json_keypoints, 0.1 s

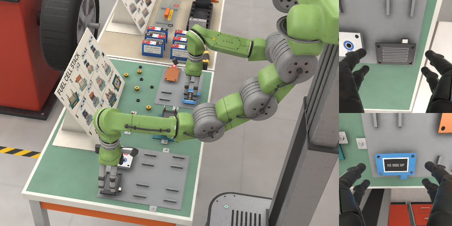R 380 -198 58, 0 0 -100, 1 -100 0, 108, tips 18 -62 147, 18 62 147, -18 62 147, -18 -61 147. L 592 326 61, 0 0 -100, -2 100 0, 108, tips 18 62 147, 18 -62 147, -18 -61 147, -18 62 147. Base. Camera 298 1325 1296, 8 -73 -67, -99 -15 5
{"right": {"points": [379.8, -198.9, 178.4, 379.9, -134.4, 58.7, 380.7, -262.4, 58.2], "thumb": [18.4, -62.0, 146.7], "index": [18.4, 61.9, 146.8], "middle": [-18.4, 62.0, 147.0], "ring": [-18.4, -61.4, 147.0]}, "left": {"points": [592.2, 325.7, 180.6, 590.7, 389.4, 60.5, 593.9, 261.6, 60.7], "thumb": [18.4, 62.2, 146.5], "index": [18.4, -61.6, 146.8], "middle": [-18.4, -61.4, 146.9], "ring": [-18.4, 61.6, 146.6]}, "base": [0.0, 0.0, 0.000]}

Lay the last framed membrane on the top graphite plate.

{"right": {"points": [379.9, -199.7, 177.9, 380.1, -134.9, 58.2, 380.9, -263.3, 57.6], "index": [18.4, 62.4, 146.7], "middle": [-18.4, 62.3, 146.9], "ring": [-18.4, -61.7, 146.9]}, "left": {"points": [593.5, 325.1, 180.5, 591.9, 388.8, 60.4, 595.2, 261.0, 60.6], "thumb": [18.4, 62.3, 146.5], "index": [18.4, -61.5, 146.8], "middle": [-18.4, -61.7, 146.8], "ring": [-18.4, 61.5, 146.5]}, "base": [0.1, 0.0, 0.000]}
